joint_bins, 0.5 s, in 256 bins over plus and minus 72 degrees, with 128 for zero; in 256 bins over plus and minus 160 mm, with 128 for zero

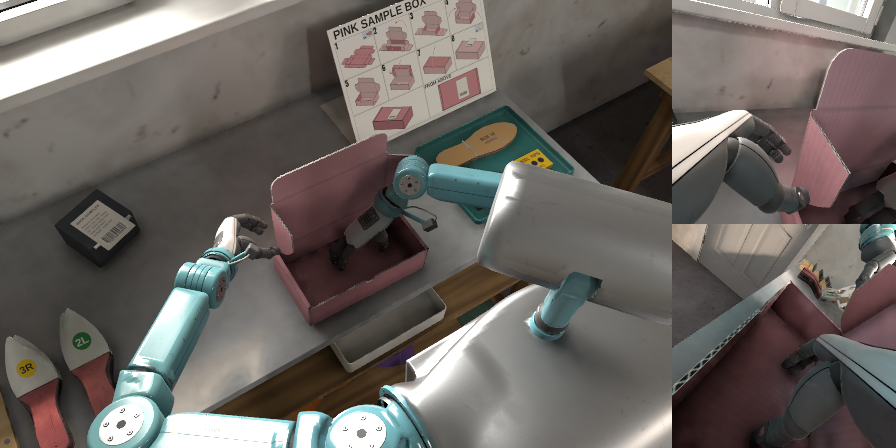R joints 57 22 -63 77 77 -60 -45, 501 -38 796, 1 2 -100, 11 99 2, 86, tips 15 -3 124, 21 97 126, 4 98 125. L joints 76 55 -88 99 77 -19 60, 561 144 931, -1 -75 -66, -100 2 0, 46, tips 15 -14 124, 21 -75 125, 4 -75 125. Torso joints 293. Base. Camera -69 365 1931, 49 -29 -82, -51 -86 0

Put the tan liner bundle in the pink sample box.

128 128 128 128 128 128 128 188 128 128 128 128 128 128 128 127 128 127 132 130 124 150 127 104 107 128 127 128 128 128 128 128 128 128 128 128 128 128
